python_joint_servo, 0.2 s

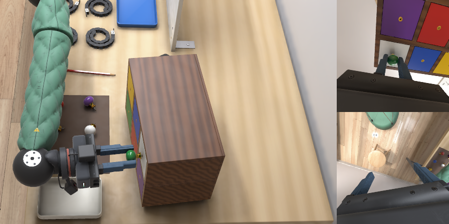R joints 107 27 -84 122 -71 93 -84, 541 48 400, 0 0 -100, 0 100 0, 110. L joints 65 39 -77 79 -17 -101 95, 987 467 165, 46 89 0, -89 45 4, 28. Torso joints 677. Camera 1497 42 1222, -42 43 -80, 61 79 10
right.servo_j([1.865, 0.467, -1.474, 2.126, -1.235, 1.625, -1.462])
right.gripper.move(0.110)
left.servo_j([1.128, 0.687, -1.335, 1.375, -0.301, -1.763, 1.657])
left.gripper.move(0.028)
torso.move(0.677)

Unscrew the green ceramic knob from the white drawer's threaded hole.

right.servo_j([1.863, 0.467, -1.475, 2.126, -1.237, 1.624, -1.462])
left.servo_j([1.063, 0.675, -1.230, 1.374, -0.380, -1.734, 2.068])
left.gripper.move(0.043)
torso.move(0.678)
